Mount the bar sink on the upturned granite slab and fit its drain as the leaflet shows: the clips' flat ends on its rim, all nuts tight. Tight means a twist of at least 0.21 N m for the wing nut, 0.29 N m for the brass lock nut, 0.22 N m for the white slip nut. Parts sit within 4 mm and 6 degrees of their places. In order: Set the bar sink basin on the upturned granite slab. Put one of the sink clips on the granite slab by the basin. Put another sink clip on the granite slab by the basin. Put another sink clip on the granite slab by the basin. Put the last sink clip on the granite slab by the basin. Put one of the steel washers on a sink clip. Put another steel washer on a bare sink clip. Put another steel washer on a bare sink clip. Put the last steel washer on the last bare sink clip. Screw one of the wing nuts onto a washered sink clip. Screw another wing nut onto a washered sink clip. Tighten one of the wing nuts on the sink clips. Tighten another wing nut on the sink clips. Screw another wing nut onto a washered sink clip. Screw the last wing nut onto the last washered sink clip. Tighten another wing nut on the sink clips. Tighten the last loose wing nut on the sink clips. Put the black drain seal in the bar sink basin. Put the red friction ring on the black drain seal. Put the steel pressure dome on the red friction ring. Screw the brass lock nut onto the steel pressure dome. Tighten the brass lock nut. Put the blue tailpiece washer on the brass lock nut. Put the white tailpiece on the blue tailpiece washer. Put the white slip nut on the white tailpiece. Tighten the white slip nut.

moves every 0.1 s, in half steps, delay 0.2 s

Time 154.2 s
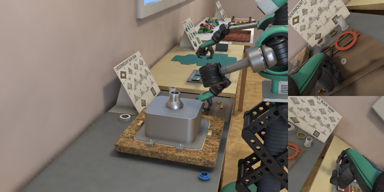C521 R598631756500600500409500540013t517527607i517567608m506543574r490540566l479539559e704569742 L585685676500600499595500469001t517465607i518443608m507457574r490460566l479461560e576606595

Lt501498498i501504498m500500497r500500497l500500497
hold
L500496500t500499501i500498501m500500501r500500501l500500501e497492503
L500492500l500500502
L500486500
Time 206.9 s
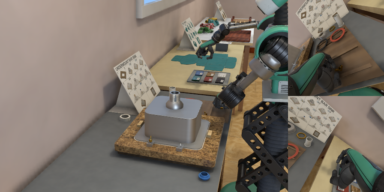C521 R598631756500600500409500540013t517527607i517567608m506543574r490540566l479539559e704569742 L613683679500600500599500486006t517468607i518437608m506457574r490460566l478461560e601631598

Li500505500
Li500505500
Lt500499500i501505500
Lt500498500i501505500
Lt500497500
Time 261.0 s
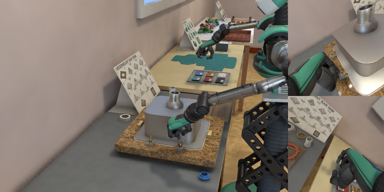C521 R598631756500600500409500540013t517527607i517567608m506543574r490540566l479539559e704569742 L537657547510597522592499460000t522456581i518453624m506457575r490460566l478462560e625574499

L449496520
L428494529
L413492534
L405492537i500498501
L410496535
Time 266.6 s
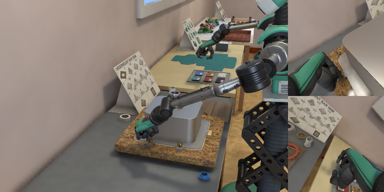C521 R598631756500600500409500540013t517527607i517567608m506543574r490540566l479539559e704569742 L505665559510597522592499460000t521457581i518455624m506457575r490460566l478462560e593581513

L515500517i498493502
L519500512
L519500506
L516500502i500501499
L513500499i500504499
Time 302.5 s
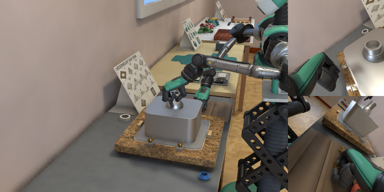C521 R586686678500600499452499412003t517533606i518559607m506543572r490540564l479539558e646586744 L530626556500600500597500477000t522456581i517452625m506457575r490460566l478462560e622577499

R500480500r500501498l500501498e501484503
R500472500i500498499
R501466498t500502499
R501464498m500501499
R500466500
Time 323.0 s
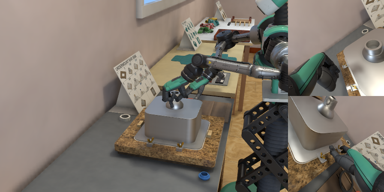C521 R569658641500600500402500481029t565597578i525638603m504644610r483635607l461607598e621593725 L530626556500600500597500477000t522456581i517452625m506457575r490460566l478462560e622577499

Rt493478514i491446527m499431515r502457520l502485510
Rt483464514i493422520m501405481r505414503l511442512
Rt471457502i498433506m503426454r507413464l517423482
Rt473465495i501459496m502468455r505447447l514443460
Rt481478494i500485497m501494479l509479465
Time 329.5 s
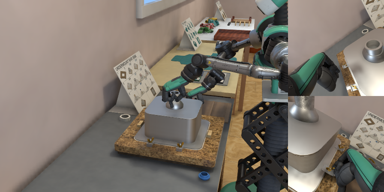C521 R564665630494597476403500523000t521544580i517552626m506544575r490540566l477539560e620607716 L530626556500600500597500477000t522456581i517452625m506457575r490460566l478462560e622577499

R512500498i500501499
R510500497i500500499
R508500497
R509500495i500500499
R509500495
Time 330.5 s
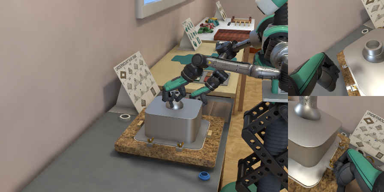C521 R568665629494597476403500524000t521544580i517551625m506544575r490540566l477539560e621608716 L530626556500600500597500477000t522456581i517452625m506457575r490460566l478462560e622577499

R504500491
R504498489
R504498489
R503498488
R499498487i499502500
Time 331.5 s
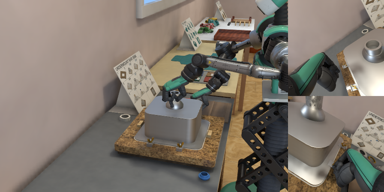C521 R568666624494597476403500523000t521544580i517547624m506544575r490540566l477539560e618609712 L530625556500600500597500477000t522456581i517452625m506457575r490460566l478462560e622577499

R479498498
R478498502i498508502
R477498508
R480498511i498509502
R483498517
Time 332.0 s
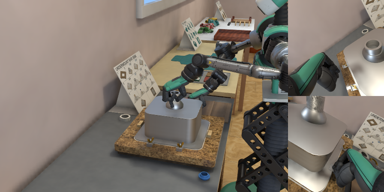C521 R564665623494597476403500523000t521544580i517547624m506544575r490540566l477539560e617608710 L530626556500600500597500477000t522456581i517452625m506457575r490460566l478462560e623577499

R487500521i498509502
R493500523i498509502e505490515
R500500522i498509502e506490517
R503500519
R505500515
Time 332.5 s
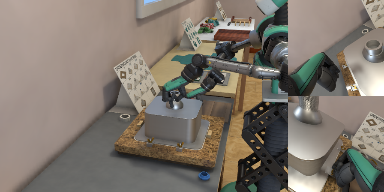C521 R561665627494597476403500523000t521544580i516552626m506544575r490540566l477539560e618607713 L530626556500600500597500477000t522456581i517452625m506457575r490460566l478462560e622577499

R504498510
R506498507i499504500
Ri499503500
hold
Ri499502500
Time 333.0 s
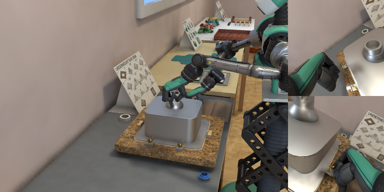C521 R563665630494597476403500523000t521544580i516555626m506544575r490540566l477539560e619607715 L530626556500600500597500477000t522456581i517452625m506457575r490460566l478462560e622577499

Ri500501500
hold
Ri500499499
R504500500i500499499
R508500501i500498499
R516500502i500497499
R518500503
R518500499i501496498
R515498495
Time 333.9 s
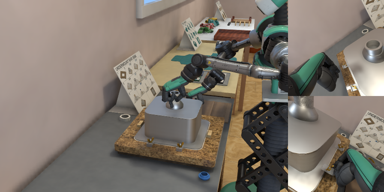C521 R564666631494597476403500524000t521544580i516553626m506544575r490540566l477539560e620607716 L530626556500600500597500477000t522456581i517452625m506457575r490460566l478462560e622577499

R514498493i501496498
R513498490i501495498
R511500489
R510498487
R509498484
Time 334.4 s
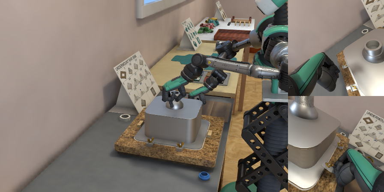C521 R566666631494597477403500524000t521544580i517550625m506544575r490540566l477539560e621607717 L530626556500600500597500476000t522456581i517452625m506457575r490460566l478462560e622577499

R507498483i500499499
R505496483
R502496484i500501500
R501496487i499503501
R500496489
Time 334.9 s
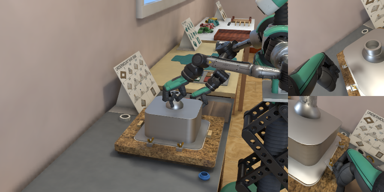C521 R568666629494597476403500523000t521544580i518545623m506544575r490540566l477539560e621608716 L530625556500600500597500477000t522456581i517452625m506457575r490460566l478462560e623577499

R499498491i499504501
R499498491i499505501
R499498491i499505501
R498498488i499506501
R496498488i499507501
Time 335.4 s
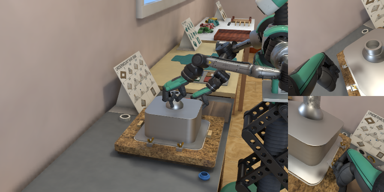C521 R569666627494597476403500523000t521544580i517546624m506544575r490540566l477539560e620609714 L530626556500600500597500477000t522456581i517452625m506457575r490460566l478462560e622577499

R494498487i499507502e490496487
R491498485i499508502
R484498485i498508502
R482498486
R479500494i499508502
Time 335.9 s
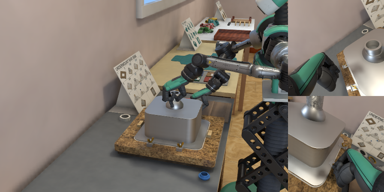C521 R567666624494597476403500523000t521544580i517548625m506544575r490540566l477539560e618608712 L530625556500600500597500477000t522456581i517452625m506457575r490460566l478462560e622577499

R478500500
R478500506i498509502
R480500511
R483500515
R485500520i498509502
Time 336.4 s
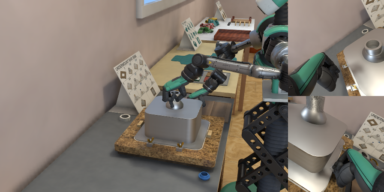C521 R563666623494597476403500523000t521544580i517548625m506544575r490540566l477539560e617608710 L530626556500600500597500477000t522456581i517452625m506457575r490460566l478462560e623577499

R491500522i498509502
R497500523
R504500521
R508500518
R513500516e507494516
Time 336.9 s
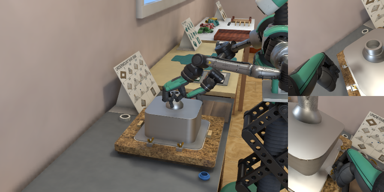C521 R562666628494597476403500523000t521544580i516554626m506544575r490540566l477539560e619607713 L530626556500600500597500477000t522456581i517452625m506457575r490460566l478462560e622577499

R517500511i499504500
R517498505i499503500
R514498502
R511500500i501496499
R510500497i501495499
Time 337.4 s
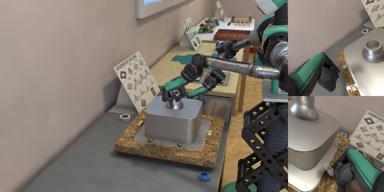C521 R565666630494597476403500523000t521544580i516554626m506544575r490540566l477539560e620607716 L530626556500600500597500477000t522456581i517452625m506457575r490460566l478462560e622577499

R508500497i501495499
R506500496
R506500496
R506500496
R506500496
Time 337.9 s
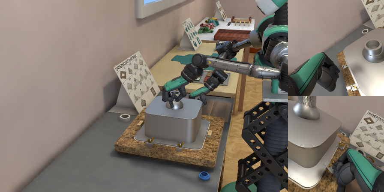C521 R567666629494597476403500523000t521544580i518547624m506544575r490540566l477539560e621608716 L530626556500600500597500477000t522456581i517452625m506457575r490460566l478462560e622577499

R506500496
R505500493
R503498493
R502498494
R502500494
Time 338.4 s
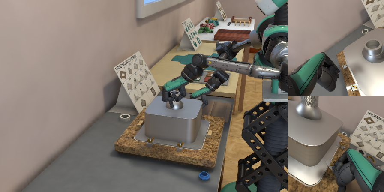C521 R568666628494597476403500523000t521544580i518547624m506544575r490540566l477539560e620608715 L530626556500600500597500477000t522456581i517452625m506457575r490460566l478462560e622577499

R502500494
R500500494
R499500491
R500500489
R498500488
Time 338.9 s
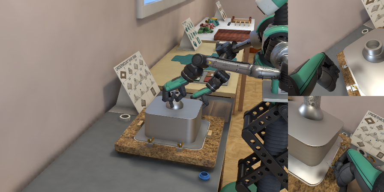C521 R568666626494597476403500523000t521544580i518547624m506544575r490540566l477539560e620609714 L530626556500600500597500477000t522456581i517452625m506457575r490460566l478462560e622577499

R494498487
R491498485
R486498486i499502501
R483500489e487494488
R478500496i499504501
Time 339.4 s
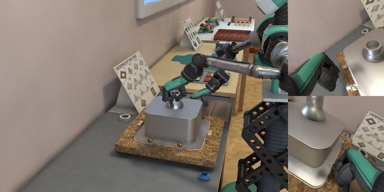C521 R567666624494597476403500523000t521544580i518545624m506544575r490540566l477539560e618609711 L530626556500600500597500477000t522456581i517452625m506457575r490460566l478462560e622577499

R478500500
R480500507i499504502
R483500510i499505502
R485500516
R488500519i499506502
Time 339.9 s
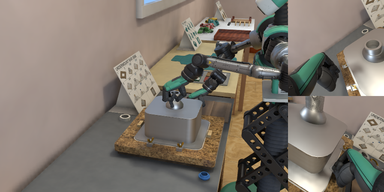C521 R563666624494597476403500523000t521544580i518545623m506544575r490540566l477539560e617608711 L530626556500600500597500477000t522456581i517452625m506457575r490460566l478462560e623577499

R492500525
R497500525i499507502
R501500524i499506502
R504500517
R506500513
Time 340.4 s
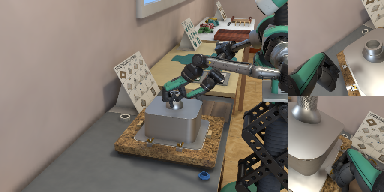C521 R561666628494597476403500523000t521544580i517550625m506544575r490540566l477539560e618607714 L530626556500600500597500477000t522456581i517452625m506457575r490460566l478462560e622577499

R506500507
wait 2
R500500500i500499500
Ri500498499
hold
R507500499i501494498
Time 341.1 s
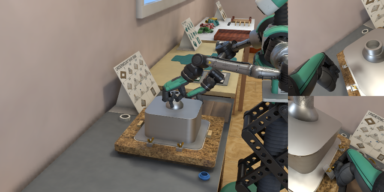C521 R562666630494597476403500523000t521544580i516553626m506544575r490540566l477539560e620607715 L530626556500600500597500477000t522456581i517452625m506457575r490460566l478462560e622577499

R512500496i501495499
R512498496i501494499
Ri501491497
Ri501491497
R504500495i502490497
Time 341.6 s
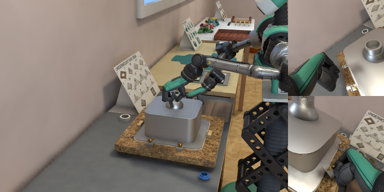C521 R563666630494597476403500524000t521544580i516555626m506544575r490540566l477539560e620608715 L530626556500600500597500477000t522456581i517452625m506457575r490460566l478462560e622577499

Ri502489496
R509498495i502488496
R515498491e498496499
R517498490i502487495
Ri502486495
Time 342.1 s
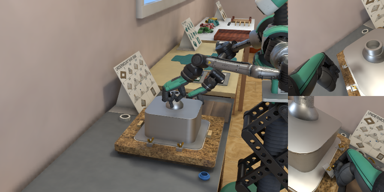C521 R564666630494597476403500524000t521544580i516555626m506544575r490540566l477539560e620608715 L530626556500600500597500477000t522456581i517452625m506457575r490460566l478462560e622577499

Ri503484495
Ri503482494
Ri503483494
Ri503482494
hold
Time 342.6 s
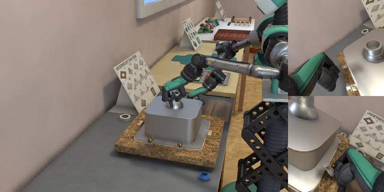C521 R564666630494597477403499525000t521544580i516553626m506544575r490540566l477539560e620607716 L530626556500600500597500476000t522456581i517452625m506457575r490460566l478462560e622577499

Ri503485494
Ri503484494
R509496482
R515496478i502483493
R520496478i503482493
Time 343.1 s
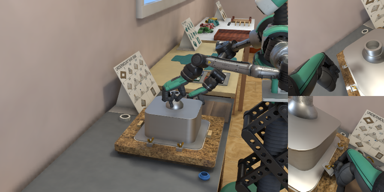C521 R564666631494597477403500525000t521544580i517551625m506544575r490540566l477539560e620607716 L530626556500600500597500477000t522456581i517452625m506457575r490460566l478462560e622577499

R520496478
Ri504481492
hold
Ri502491496
Ri501496498
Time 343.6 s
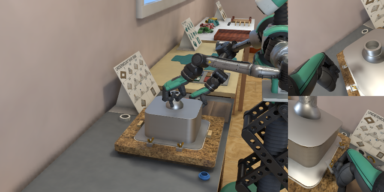C521 R567666628494597476403500523000t521543580i519540621m506544575r490540566l477539560e620608715 L530625556500600500597500477000t522456581i517452625m506457575r490460566l478462560e623577499

Ri501497499
Ri500498499
Ri499504502
R503500499
R506500500
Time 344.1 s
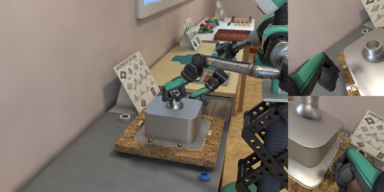C521 R567666628494597476403500523000t521544580i518541622m506544575r490540566l477539560e620608715 L530626556500600500597500477000t522456581i517452625m506457575r490460566l478462560e622577499

R508494501i499505502
R506482502
R502472501i499502501
R500470500
R491470505
